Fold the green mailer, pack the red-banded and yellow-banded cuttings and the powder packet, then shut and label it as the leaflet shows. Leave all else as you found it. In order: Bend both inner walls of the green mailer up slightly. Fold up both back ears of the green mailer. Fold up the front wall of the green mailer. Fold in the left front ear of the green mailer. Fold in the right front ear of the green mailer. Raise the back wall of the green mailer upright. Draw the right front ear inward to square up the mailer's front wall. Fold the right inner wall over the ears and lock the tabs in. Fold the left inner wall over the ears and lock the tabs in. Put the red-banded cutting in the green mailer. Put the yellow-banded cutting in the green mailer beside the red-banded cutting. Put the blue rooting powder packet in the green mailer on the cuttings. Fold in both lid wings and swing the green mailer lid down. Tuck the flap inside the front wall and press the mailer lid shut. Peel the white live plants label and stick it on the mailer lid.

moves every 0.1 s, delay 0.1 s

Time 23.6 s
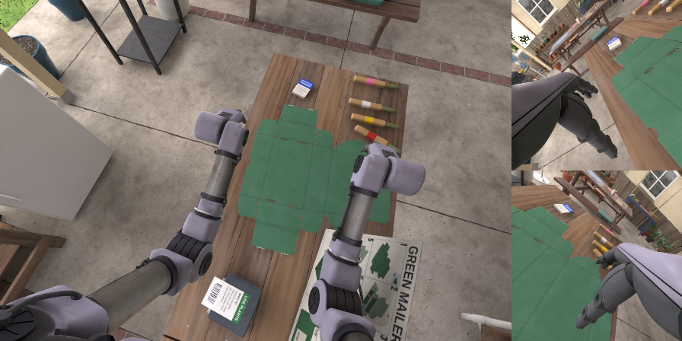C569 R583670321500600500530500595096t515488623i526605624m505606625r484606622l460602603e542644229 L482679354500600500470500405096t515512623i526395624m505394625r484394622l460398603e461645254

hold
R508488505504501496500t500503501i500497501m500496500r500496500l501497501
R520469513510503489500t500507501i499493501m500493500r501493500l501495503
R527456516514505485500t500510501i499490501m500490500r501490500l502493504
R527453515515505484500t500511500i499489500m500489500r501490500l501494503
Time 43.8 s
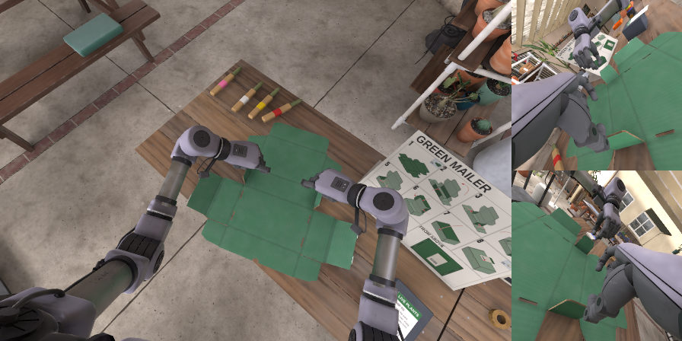C569 R546678304485596525417474548029t516516609i524576610m505544574r489540567l473538559e562650207 L499678322528595509405527516028t516483608i524424609m505456575r489460567l473462559e431648254

R493500496497497500500t499499500i500502500 L487496477498495497500
R486499492494495500500t499496504i500505505 L474492454495491493500
R482500488493495499500t499492510i500508510 L467493442494489492500
R484501490493496499500t500489514i501510514 L469491444494489492500
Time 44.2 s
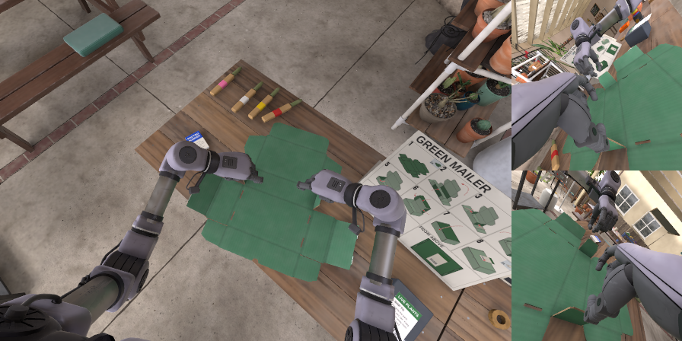C569 R542678302484597519414476546033t515514611i524580613m505544574r489540567l473538559e561650208 L492675309534594508406533507028t515483608i524424609m505456575r489460567l473462559e423650244

R485500491492495499500i500504510 L471490444494489492500
R484501491493495499500i500504505 L472493445494488491500
R483505490494494496500 L482507449495487491500
R483512489496493493500 L495522456497485492500
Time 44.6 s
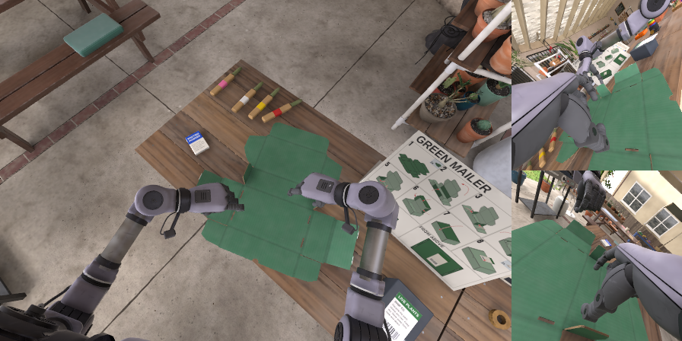C569 R535678297485599508411483542047t515504623i524588625m505544574r489540567l473538559e556650210 L480672285543590507411544487028t515483608i524424609m505456575r489460567l473462559e399644217

R484514490497492492500 L502528458498484492500
R483514489497492492500 L501529458498484492500
R482514490497493492500 L500529459498484492500
R484515491497493492500 L501530462499485492500
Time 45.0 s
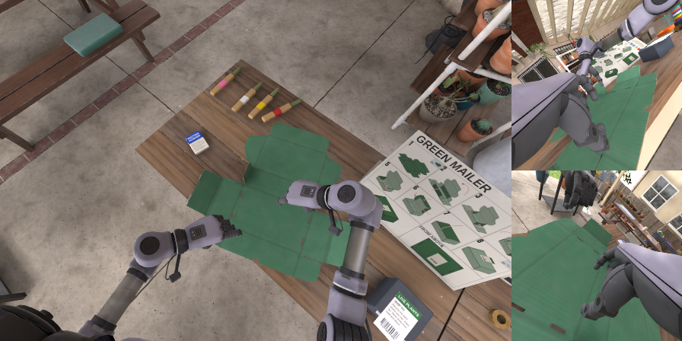C569 R528684292496600502405496531047t515504623i524589625m505544574r489540567l473538559e546651211 L480684267552584516423554466028t515483608i524424609m505456575r489460567l473462559e403637189

R491518494498495495500 L502530478500491496500
R497521499 L502530495500497499500
R500523501 L502530504
R500523500 L502528505
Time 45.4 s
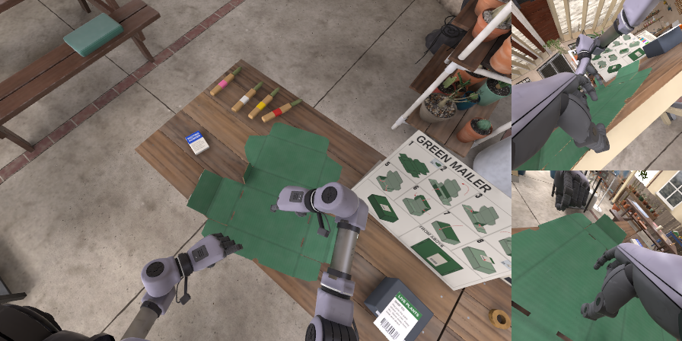C569 R525693290502600499403502526047t515504623i524589625m505544574r489540567l473538559e540651210 L481697260554581521431558457028t515483608i524424609m505456575r489460567l473462559e417634175

R500524500 L503520508
R500520501 L504509513
R501515500 L505502516
L505498514
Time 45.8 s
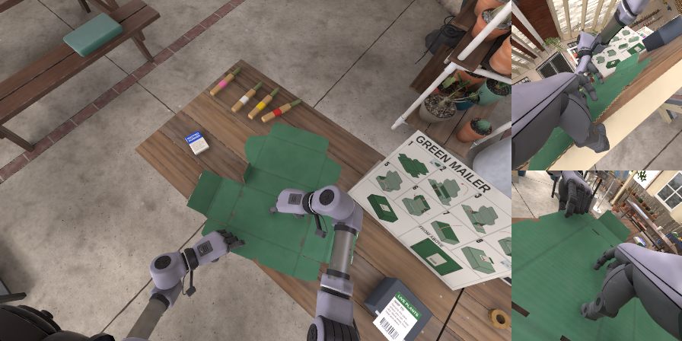C569 R525699291500600500403500525047t516504623i524588624m505544574r489540567l473538559e541651210 L483704264554581521430558457028t515483608i524424609m505456575r489460567l473462559e420639181

L503491508
Rt498500500i500501501 L503483502
Rt498500501 L507477502
Rt497500501 L512475504
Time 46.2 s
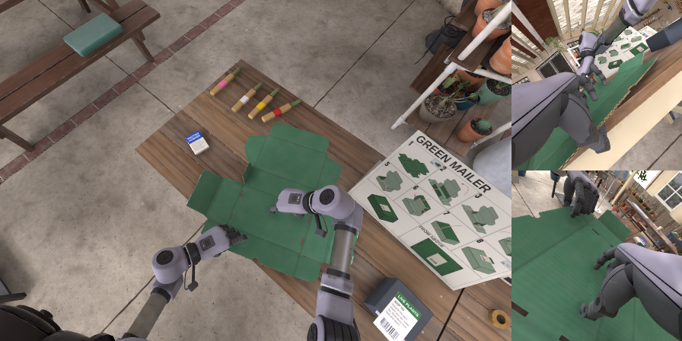C569 R525699291500600499403500525047t516504623i524588624m505544574r489540567l473538559e541651210 L485700267554581521430557457029t516484609i524424609m505456575r489460567l473462559e420640183

Ri500502502 L517474508
R502514498500501497500 L521474512
Rt497501500 L523476516t499497499
Ri500503501 L523481520
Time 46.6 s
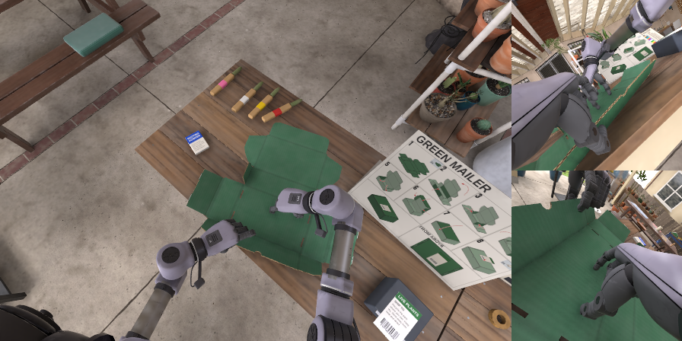C569 R524699291500600499403500526047t516504624i524587625m505544574r489540567l473538559e541651210 L492690270554582521430557457031t516486609i524424609m505456575r489460567l473462559e423640182

Ri500504501 L519488524t499496498
Ri500504500 L515493528
Rt497500500 L512500528t498495498
L510505525
